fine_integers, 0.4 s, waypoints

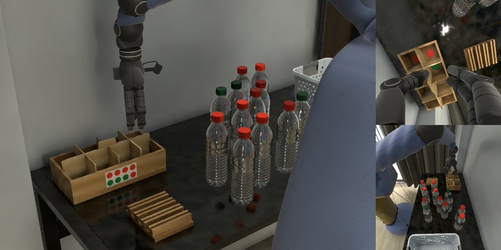R 774 26 946, -4 4 -100, -85 53 5, 40, tips 0 -33 176, 15 31 178, -15 30 178. Camera -353 852 1643, 65 -60 -46, -68 -73 -2
77449,2590,94568,15200,-27300,-792,4046,0,-3265,17624,1517,3053,17779,-1517,3009,17812

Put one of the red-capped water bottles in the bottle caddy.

70142,-3799,99014,8425,-30116,-928,4043,0,-3294,17632,1517,3066,17773,-1517,3023,17806
